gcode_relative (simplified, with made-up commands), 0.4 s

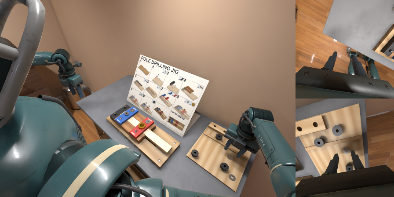R 464 -476 55, 0 1 -100, -24 -97 -1, 38. L 364 305 143, -1 0 -100, 1 -100 0, 47. Base. Camera 35 -318 618, 65 37 -66, 48 -88 -2

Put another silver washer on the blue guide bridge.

T1 G91 G1 X-1.3 Y-1.5 Z-5.3
